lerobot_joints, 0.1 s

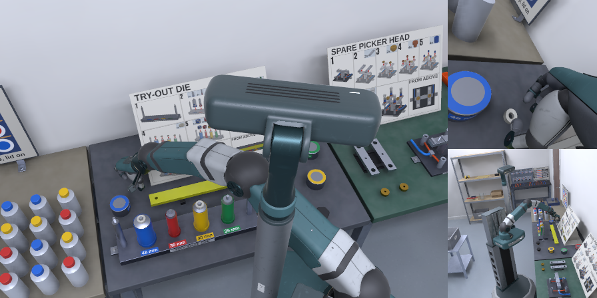R joints -79 55 71 18 0, 179 713 28, 0 0 -100, 18 98 0, 19, tips 17 23 107, 17 71 107, 6 43 74. Torso joints 625. Base. Camera -392 78 1166, 56 30 -77, 46 -89 -1
{"j1.pos": -79.3, "j2.pos": 55.0, "j3.pos": 70.5, "j4.pos": 17.6, "j5.pos": -0.2, "grip.pos": 20, "thumb_x.pos": 17.1, "thumb_y.pos": 23.2, "thumb_z.pos": 106.5, "index_x.pos": 17.0, "index_y.pos": 70.7, "index_z.pos": 107.4, "middle_x.pos": 6.3, "middle_y.pos": 43.3, "middle_z.pos": 74.0, "t1.pos": 624.9, "forward.pos": 0.0, "left.pos": 0.0, "turn_left.pos": 0.0}

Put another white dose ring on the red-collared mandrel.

{"j1.pos": -79.3, "j2.pos": 55.9, "j3.pos": 70.3, "j4.pos": 16.9, "j5.pos": -0.2, "grip.pos": 20, "thumb_x.pos": 17.0, "thumb_y.pos": 23.2, "thumb_z.pos": 106.5, "index_x.pos": 17.0, "index_y.pos": 70.7, "index_z.pos": 107.3, "middle_x.pos": 6.3, "middle_y.pos": 43.3, "middle_z.pos": 74.1, "t1.pos": 624.8, "forward.pos": 0.0, "left.pos": 0.0, "turn_left.pos": 0.0}
